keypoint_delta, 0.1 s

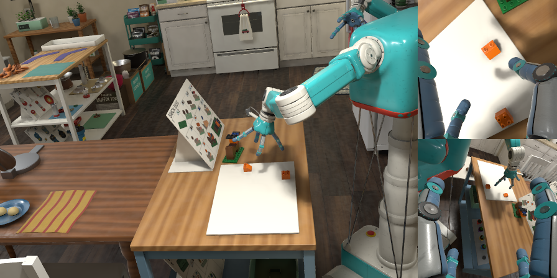R 515 494 1808, -49 48 -73, -71 27 66, 126, tips 0 -73 123, 72 0 123, 0 72 123, -72 0 123. L 77 788 1458, -35 93 11, 3 -10 99, 74, tips 0 43 124, 92 0 112, 0 -44 123, -96 0 109. Base. Camera 912, -6 45 89, 99 14 0

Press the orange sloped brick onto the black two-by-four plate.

R500500500 L508533494495495501476490511t500500500i504500496m500500500r500500500 B500500500
